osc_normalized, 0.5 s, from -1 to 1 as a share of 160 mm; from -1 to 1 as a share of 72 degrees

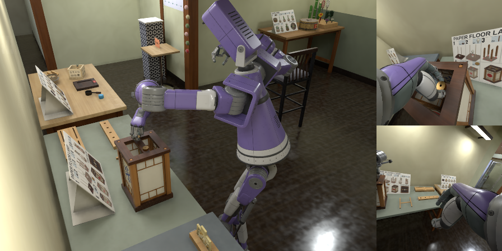R 288 -402 491, 17 38 -91, 95 19 26, 38, tips 15 20 124, 23 73 126, 6 73 125, -10 40 66. L 453 261 314, 6 2 -100, 13 -99 -1, 18, tips 15 -29 124, 25 -64 126, 6 -62 125, -10 -43 56. Base. Camera -284 1276 1095, 36 -78 -51, -91 -41 -2

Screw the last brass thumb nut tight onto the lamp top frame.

[0.000, 0.000, 0.000, 0.000, 0.000, 0.000, 0.20, 0.000, 0.000, 0.000, 0.000, 0.000, 0.000, 0.000, 0.000, 0.000, 0.000, 0.000, 0.000, 0.010, 0.017, -0.005, 0.000, -0.001, -0.701, 0.92, 0.000, 0.000, 0.000, 0.000, 0.000, 0.000, 0.000, 0.000, 0.000, 0.000, 0.000, 0.000, 0.000, 0.000, 0.000]
